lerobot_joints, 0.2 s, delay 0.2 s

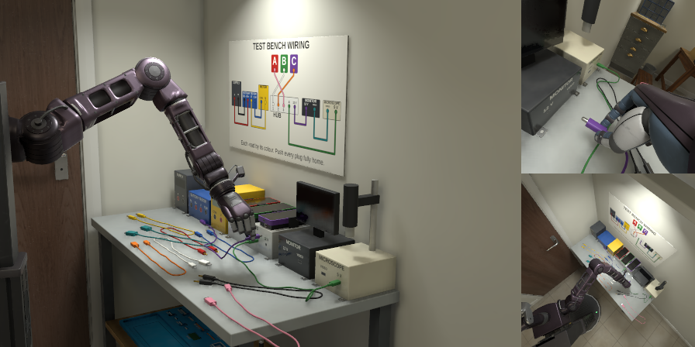R joints 136 49 110 104 -74 10 -9, 45 -636 96, 9 -29 -95, -96 -27 -1, 1, tips 13 29 104, 13 48 106, 6 38 53, -8 36 47, -18 35 43. Torso joints 641. Base. Camera -1329 -303 523, 95 -25 -19, -25 -97 0
{"j1.pos": 135.6, "j2.pos": 49.1, "j3.pos": 109.9, "j4.pos": 104.5, "j5.pos": -73.9, "j6.pos": 9.7, "j7.pos": -8.6, "grip.pos": 2, "thumb_x.pos": 13.2, "thumb_y.pos": 29.1, "thumb_z.pos": 104.1, "index_x.pos": 13.3, "index_y.pos": 48.0, "index_z.pos": 105.8, "middle_x.pos": 5.8, "middle_y.pos": 38.0, "middle_z.pos": 53.3, "ring_x.pos": -8.5, "ring_y.pos": 35.7, "ring_z.pos": 47.0, "little_x.pos": -18.2, "little_y.pos": 34.8, "little_z.pos": 43.1, "t1.pos": 640.8, "forward.pos": 0.0, "left.pos": 0.0, "turn_left.pos": 0.0}

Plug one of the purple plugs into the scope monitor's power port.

{"j1.pos": 133.1, "j2.pos": 59.1, "j3.pos": 116.9, "j4.pos": 94.0, "j5.pos": -74.6, "j6.pos": 16.4, "j7.pos": -7.2, "grip.pos": 0, "thumb_x.pos": 15.3, "thumb_y.pos": 45.9, "thumb_z.pos": 97.6, "index_x.pos": 16.5, "index_y.pos": 30.9, "index_z.pos": 98.4, "middle_x.pos": 5.8, "middle_y.pos": 38.0, "middle_z.pos": 52.3, "ring_x.pos": -8.5, "ring_y.pos": 35.9, "ring_z.pos": 46.6, "little_x.pos": -17.7, "little_y.pos": 34.0, "little_z.pos": 43.7, "t1.pos": 640.3, "forward.pos": 0.2, "left.pos": 0.1, "turn_left.pos": 0.0}
